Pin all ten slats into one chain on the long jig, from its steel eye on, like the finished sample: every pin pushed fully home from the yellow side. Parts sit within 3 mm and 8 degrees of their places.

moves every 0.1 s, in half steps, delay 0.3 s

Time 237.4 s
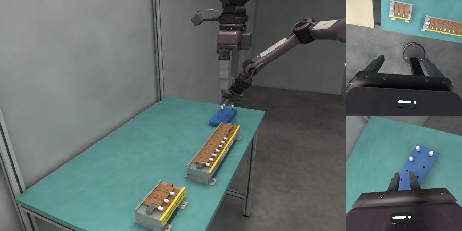C524 R567644616467576556594523524027e649541570 L535551423500600500540500592110e583477363

R502500506e496510495
hold
hold
hold
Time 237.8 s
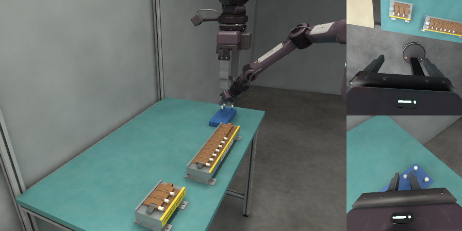C524 R568649629466572561588500548027e646546569 L535552423500600500540500592110e583477363

hold
hold
hold
hold
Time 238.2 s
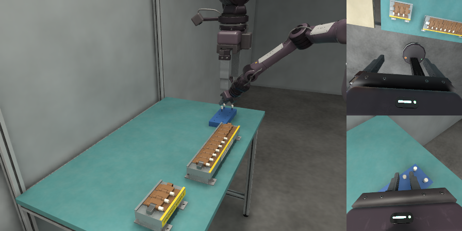C524 R568649629466571561588500548027e646546569 L535551423500600500540500592110e583477363

hold
R502496496
hold
R502496496
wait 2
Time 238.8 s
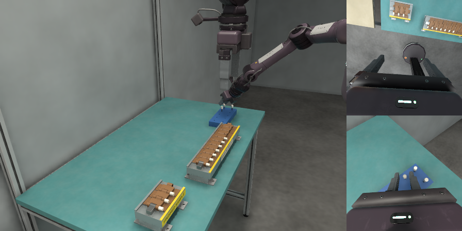C524 R568649629466571561588500548027e646546569 L535551423500600500540500592110e583477363

R502502499
R502506499
R502516496502498499500
R502524496
R502526499
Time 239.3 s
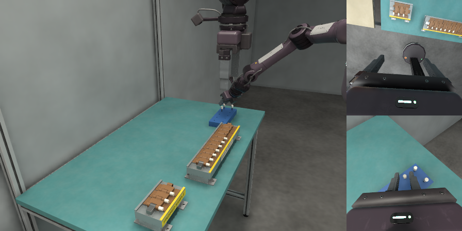C524 R568649629466571562588500548027e646546569 L535551423500600500540500592110e583477363

R502520499501500502473
R502512499
hold
R503498497
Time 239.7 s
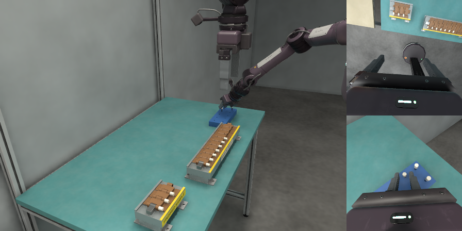C524 R568655629466571562587500549027e643550567 L535552423500600500540500592110e583477363

hold
hold
hold
hold
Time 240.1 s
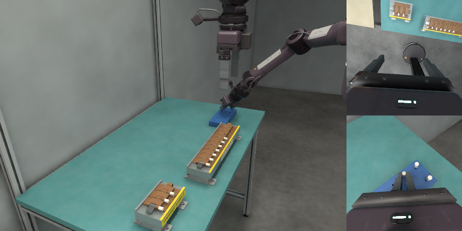C524 R568656629466571562587500549010e643551566 L535551423500600500540500592110e583477363

hold
R500488497
R500474497
R503450497
R503430497
R502430496
R504444492497504503500
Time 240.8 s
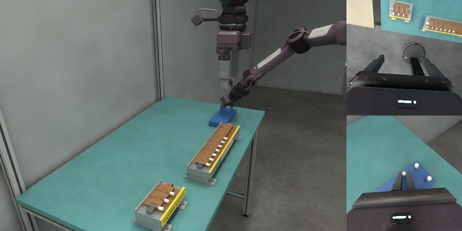C524 R568655629465571562587500549010e644550567 L535552423500600500540500592110e583477363

R504468476489512509500
R503488456483524517500
R504498429472538526500
R508500406462550536500e515502503
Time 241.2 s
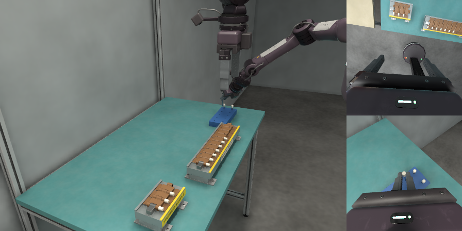C524 R569640628466571561588501548010e651541571 L535551423500600500540500592110e583477363

R509500391456558541500
R507500386453560544500
R507500383453562544500
R506502384452562542500
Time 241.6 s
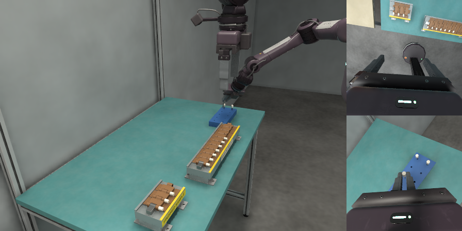C524 R569639614467576556594527519010e656541572 L535552423500600500540500592110e583477363

R504502382450562543500
R504500385452562545500
R504498385452562545500e514514499
R504498385452562545500e509514498
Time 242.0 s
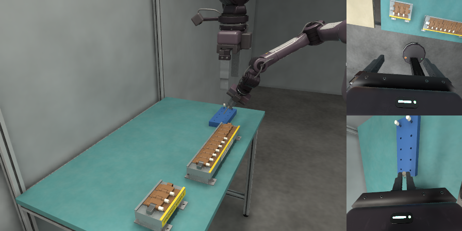C524 R570639588463582543575554462010e662544572 L535551423500600500540500592110e583477363

R504498385453562544500
R502496387453560544500
R503496391453560544500
R503498399456556541500
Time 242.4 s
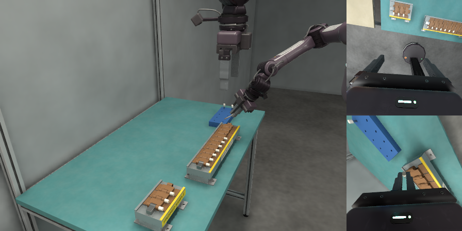C524 R571639563453581534526549417010e666547572 L535552423500600500540500592110e583477363

R502504418465544534500
R504514442476532525500e474530488
R503536466487520516500e467526488
R501552486494508508500e467526485
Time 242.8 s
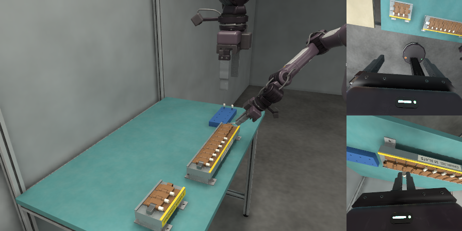C524 R571639539441575531472517405010e666555570 L535552423500600500540500592110e583477364

R502546496
R502530499
R503516497500500500500
hold
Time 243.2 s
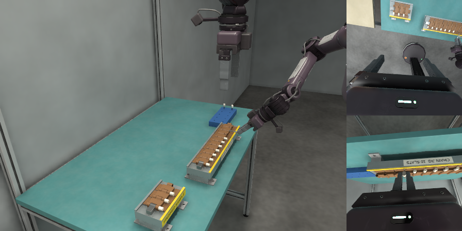C524 R571645530438571532455501411010e661561567 L535552423500600500540500592110e583477364

hold
hold
hold
hold
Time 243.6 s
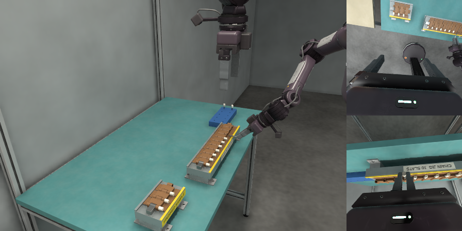C524 R571651530437571532455500411010e659563566 L535552423500600500540500592110e583477364

hold
R503500503
hold
hold
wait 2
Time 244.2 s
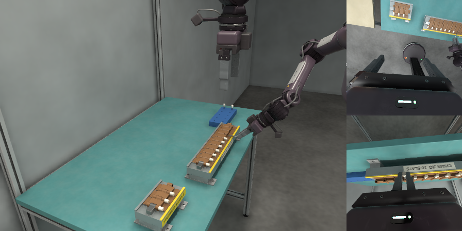C524 R571651530437571532455500411010e659563566 L535552423500600500540500592110e583477364

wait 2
R497500500501502502500
R491500502501504502500
R487500506
R484498508
R482498510
R484500508
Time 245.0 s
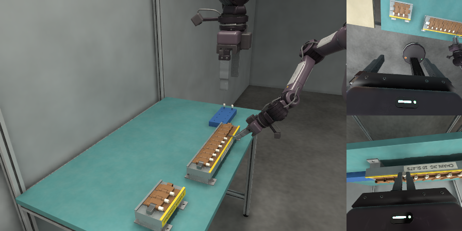C524 R570651531437570533454501411010e658564566 L535552423500600500540500592110e583477364

R484498508
R482498510
R482498510
R484498508
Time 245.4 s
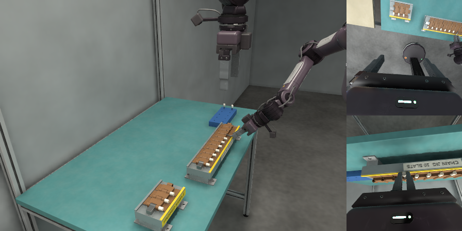C524 R566651533437570533453500411010e658565565 L535552423500600500540500592110e583477364

R484498508
R485498507
R493498504
R497498503
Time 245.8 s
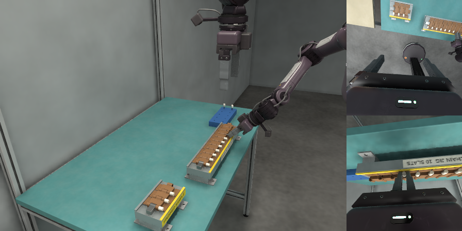C524 R561651535437570533453501412010e657565565 L535552423500600500540500592110e583477364

hold
hold
hold
hold
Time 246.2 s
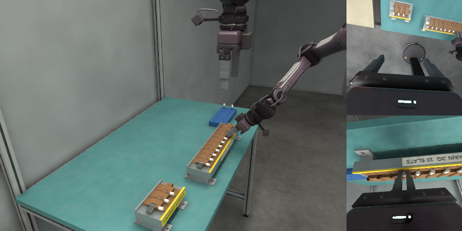C524 R559651536438571533454501411010e656566564 L535551423500600500540500592110e583477364

hold
hold
R502498499500500500500
hold
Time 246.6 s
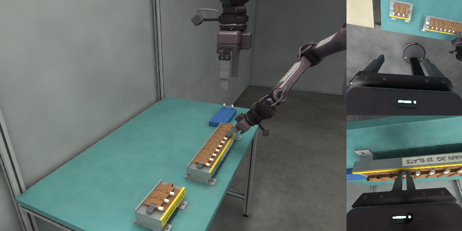C524 R559651536438571533454501411010e656566564 L535552423500600500540500592110e583477364

hold
hold
hold
hold
hold
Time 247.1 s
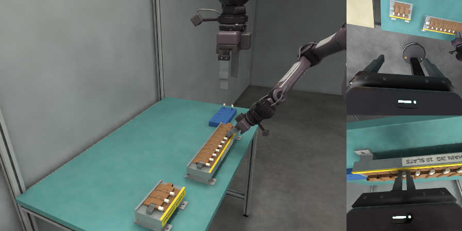C524 R559651536438571533454501411010e656566564 L535552423500600500540500592110e583477364

hold
R502498499500500500517
hold
hold
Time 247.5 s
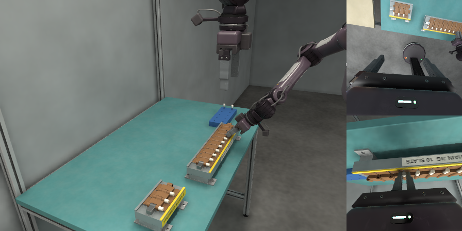C524 R559651536438571533454501411010e656566564 L535552423500600500540500592110e583477364

hold
hold
hold
R504494499
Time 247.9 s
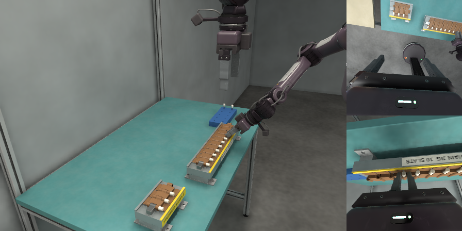C524 R559651536438571533454501411023e656566564 L535552423500600500540500592110e583477364

R509468498501500502500
R513446500
R513458510506492495500
R513482528513482487500
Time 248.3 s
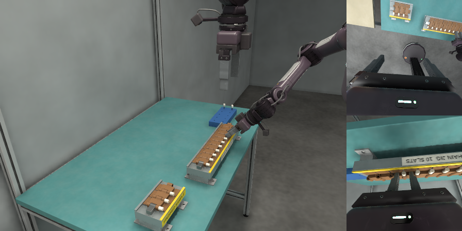C524 R560650536438571533454501411027e656566565 L535552423500600500540500592110e583477364

R515496555523468478500
R520500577534456469500
R525502596542446460500e511454517
R528502606546442455500e508454516
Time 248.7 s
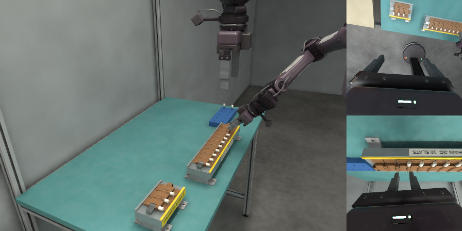C524 R562643539439572533460507409027e661561567 L535551423500600500540500592110e583477363

R531500610546440455500e508466509
R529500608546438455500e506472508
R528500609547438456500e499474506
R529498611548438455500
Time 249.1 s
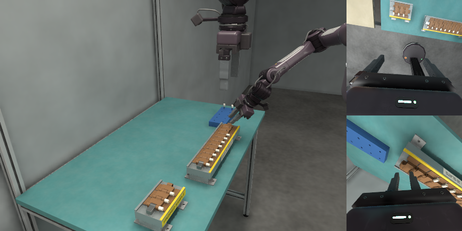C524 R567643559448579533505541409027e665551571 L535552423500600500540500592110e583477364

R529498611548438455500
R528498612548438455500
R528496612547440456500
R526496611547440456500
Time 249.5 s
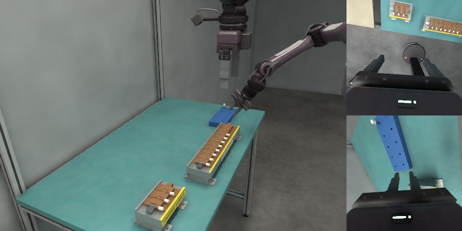C524 R573643584459582539560557443027e667545572 L535551423500600500540500592110e583477363

R525498609547438456500e483488501
R524502605545440458500
R520516590540448464500
R518532568533460470500
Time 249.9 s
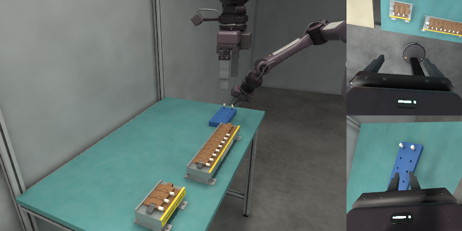C524 R580644613467579552593535506027e666543573 L535552423500600500540500592110e583477363

R510522541522474482500
R504506517511486491500
R504500505
hold
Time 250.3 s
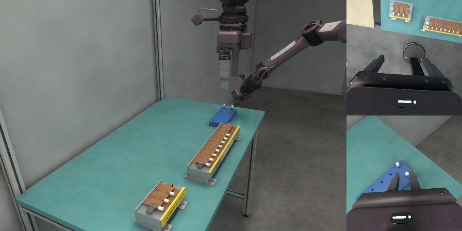C524 R584648632466572561589504545027e661544572 L535551423500600500540500592110e583477363

hold
hold
hold
hold
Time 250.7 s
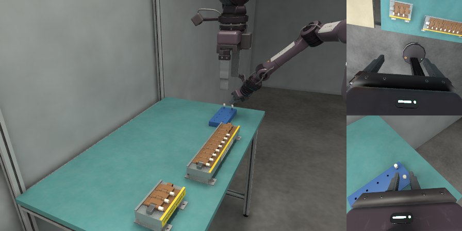C524 R585649634466571561587500549027e660544572 L535551423500600500540500592110e583477363

hold
R501496494
hold
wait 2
R500500497
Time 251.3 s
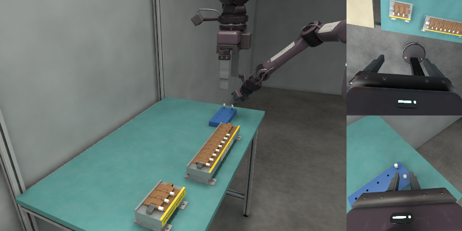C524 R584649633466571561587500548027e660544572 L535551423500600500540500592110e583477363

R500506497
R503516497
R503522497
R502524496503498500500
R500520497503498500473
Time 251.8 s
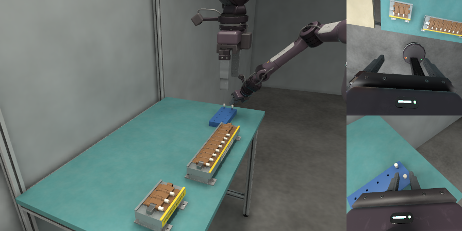C524 R584650633466571561588500548027e660545572 L535551423500600500540500592110e583477363

R500514497
hold
hold
hold
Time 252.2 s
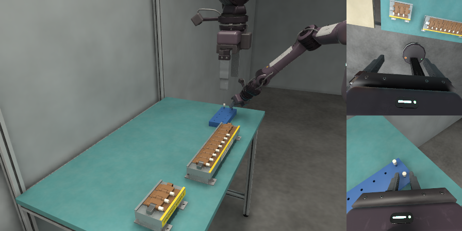C524 R584656633465570562587500549027e657548571 L535551423500600500540500592110e583477363

hold
hold
hold
hold
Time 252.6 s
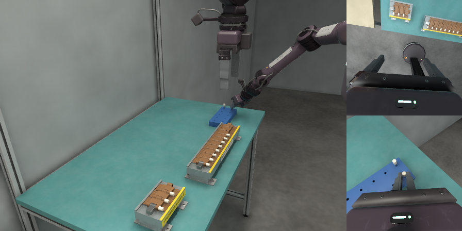C524 R584656633465570562587500549010e656549571 L535551423500600500540500592110e583477363

R502488496
R502474496
R502450496
R500428497
R502430496498502501500e525466508
R501446492497504503500e517476504
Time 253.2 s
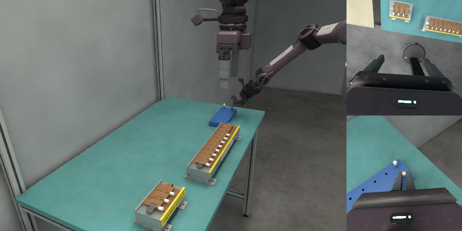C524 R584652633465570562587500549010e658547571 L535552423500600500540500592110e583477363

R499472477491514508500e510486502
R498492457483524517500
R497500430472538529500
R497500409462550536500
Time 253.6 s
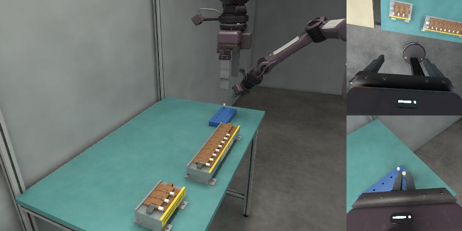C524 R584639632466571561588503546010e665540573 L536551423500600500540500592110e583477363

R496500394455556540500
R494500389452560542500
R491500388453562544500
R491500388452564545500e504504499
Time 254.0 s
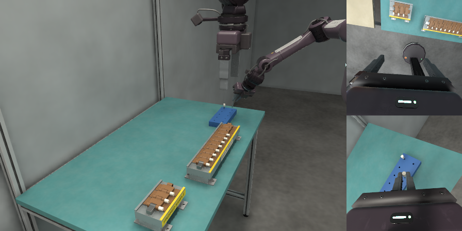C524 R583640616467577554594532512010e669540573 L535552423500600500540500592110e583477364

R491500388452562545500
R489498390453562544500
R491498391452562545500
R491498391452562545500
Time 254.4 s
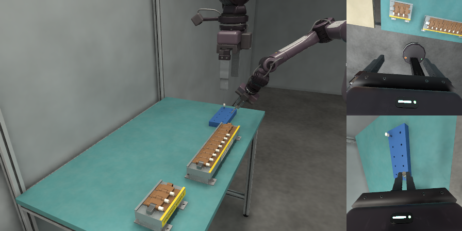C524 R581640591462582542570555455010e672541573 L535551423500600500540500592110e583477364

R491496391452562545500
R491496391453560544500
R489496395455558542500e485524497
R490498402456556541500e475528495
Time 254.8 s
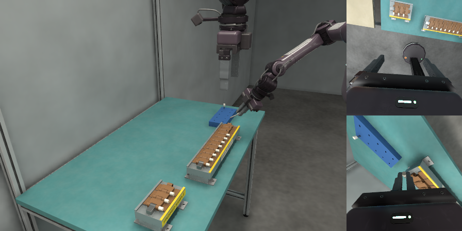C524 R578640567451581533518546413010e675544572 L535552423500600500540500592110e583477364

R493504423465546534500
R498514444476532525500
R499536467486518514500
R500552487495508507500
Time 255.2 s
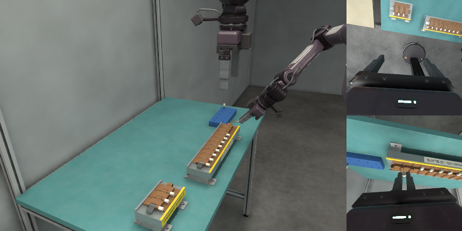C524 R576639544440574531467512406010e672549571 L535552423500600500540500592110e583477364

R502546496
R503530497
R502512499
R502502499
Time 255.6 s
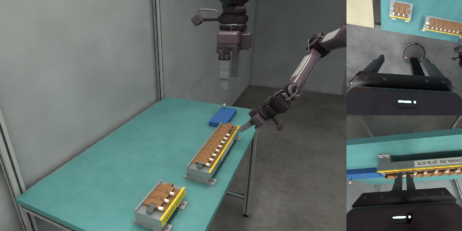C524 R575648539438571533454501411010e667557569 L535552423500600500540500592110e583477364

hold
hold
hold
hold
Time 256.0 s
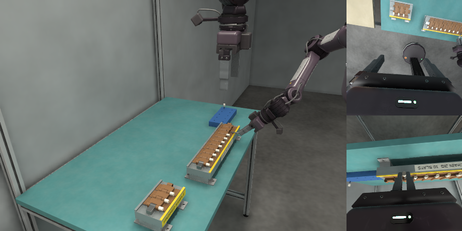C524 R575651539437571532455501411010e665559568 L535552423500600500540500592110e583477364

hold
R503500500
R504500502498500501500
hold
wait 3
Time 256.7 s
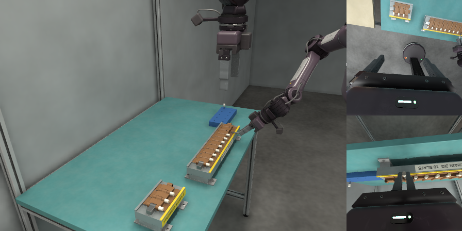C524 R575651539437571532455500411010e665559568 L535552423500600500540500592110e583477364

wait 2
R496498501501502502500
R490500503501504502500
R485500504
R484498508
R482498510
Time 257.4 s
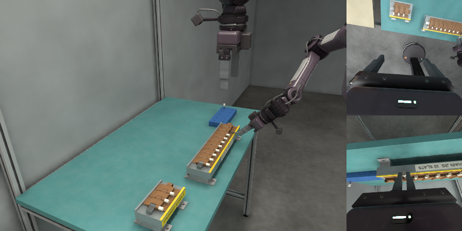C524 R575651539437571533454500411010e665559568 L535552423500600500540500592110e583477364

R481498508
R484498508
R484498508e486498499
R484498508
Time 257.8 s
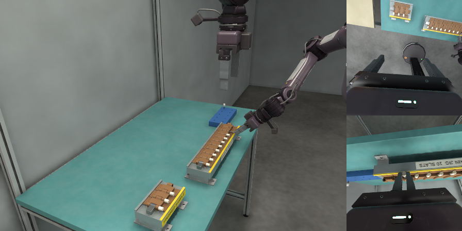C524 R570651541437570533453500412010e663560568 L535552423500600500540500592110e583477364

R482498510
R482498507
R487498506
R494498502
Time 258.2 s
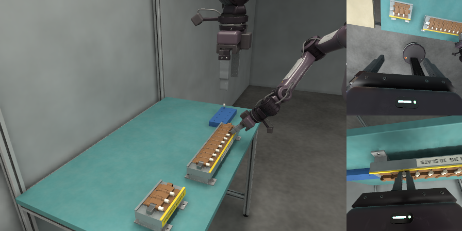C524 R566651544437570533453500412010e661560568 L535552423500600500540500592110e583477363

R497498503
hold
hold
R500500500500500500500
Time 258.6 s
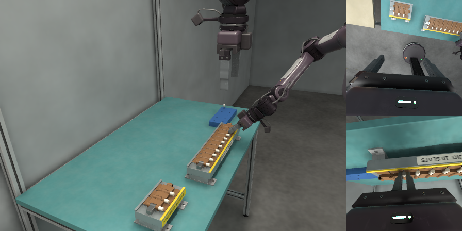C524 R564651544438571533453500412010e660561567 L535551423500600500540500592110e583477363

hold
hold
hold
R500500500500500500517
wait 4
